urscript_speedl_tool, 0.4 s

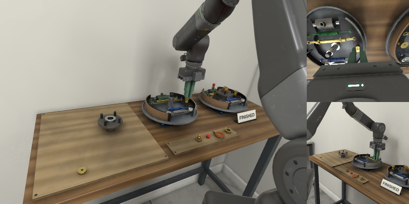R 184 301 736, 0 100 0, 90 0 45, 10. Base. Camera 386, 4 43 90, 100 -9 0

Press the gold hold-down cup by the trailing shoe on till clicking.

speedl(in_tool([-0.002, -0.002, 0.020, 0.00, 0.00, 0.00]), a=5)
rq_move(231)
set_base([0.000, 0.000, 0.000])
